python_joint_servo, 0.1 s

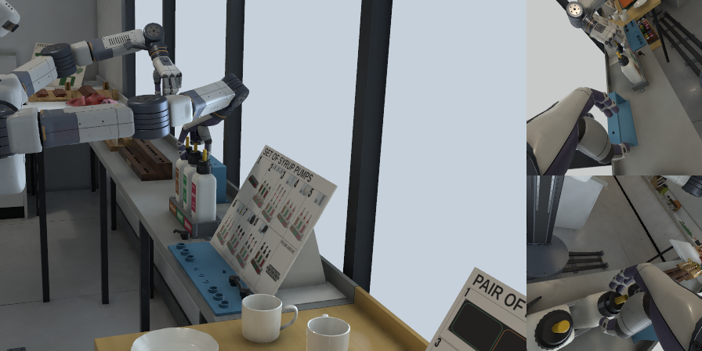R joints 95 7 -87 42 128 -99 -92, 594 -7 199, -1 0 -100, -68 73 0, 51, tips 15 14 124, 24 80 126, 7 80 126, -10 40 66, -21 39 59. L joints 114 51 -103 53 134 -92 -70, 601 385 303, 0 0 -100, -24 97 0, 52, tips 15 -13 124, 23 -81 126, 6 -81 125, -10 -40 66, -21 -39 59. Torso joints 628. Base. Camera 36 -1906 659, 36 90 -25, 93 -37 4
right.servo_j([1.658, 0.115, -1.518, 0.740, 2.237, -1.734, -1.602])
right.gripper.move(0.051)
right.move_thumb(0.015, 0.014, 0.124)
right.move_index(0.024, 0.080, 0.126)
right.move_middle(0.007, 0.080, 0.126)
right.move_ring(-0.010, 0.040, 0.066)
right.move_little(-0.021, 0.039, 0.059)
left.servo_j([1.997, 0.891, -1.805, 0.925, 2.345, -1.612, -1.218])
left.gripper.move(0.052)
left.move_thumb(0.015, -0.013, 0.124)
left.move_index(0.023, -0.081, 0.126)
left.move_middle(0.006, -0.081, 0.125)
left.move_ring(-0.010, -0.040, 0.066)
left.move_little(-0.021, -0.039, 0.059)
torso.move(0.628)
base.move(0.000, 0.000, 0.000)

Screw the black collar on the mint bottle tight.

right.servo_j([1.659, 0.115, -1.519, 0.740, 2.236, -1.732, -1.601])
right.gripper.move(0.040)
right.move_thumb(0.015, 0.022, 0.124)
right.move_index(0.024, 0.071, 0.126)
right.move_middle(0.006, 0.071, 0.126)
left.move_index(0.023, -0.080, 0.126)
left.move_middle(0.005, -0.081, 0.125)
left.move_ring(-0.010, -0.040, 0.065)
left.move_little(-0.021, -0.040, 0.059)
